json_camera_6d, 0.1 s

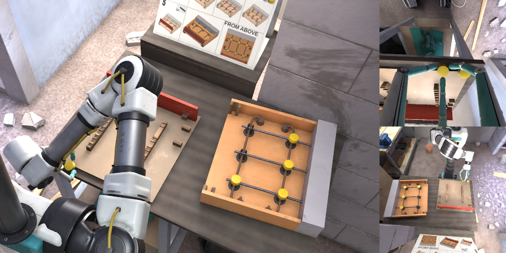R -393 128 1377, 13 20 97, -61 -75 24, 37, tips 0 -24 200, 21 12 200, -22 13 200. Base. Camera 1243, 6 -57 -82
{"arm": {"position": [-0.393, 0.128, 1.377], "rotation": [-0.779, 0.627, -0.019, -0.613, -0.754, 0.236], "gripper": 0.037, "thumb": [0.000, -0.024, 0.200], "index": [0.021, 0.012, 0.200], "middle": [-0.022, 0.013, 0.200]}, "base": [0.000, 0.000, 0.000]}

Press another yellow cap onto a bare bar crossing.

{"arm": {"position": [-0.393, 0.128, 1.378], "rotation": [-0.779, 0.627, -0.020, -0.613, -0.754, 0.235], "gripper": 0.026, "thumb": [0.000, -0.018, 0.200], "index": [0.017, 0.010, 0.200], "middle": [-0.017, 0.010, 0.200]}, "base": [0.000, 0.000, 0.000]}
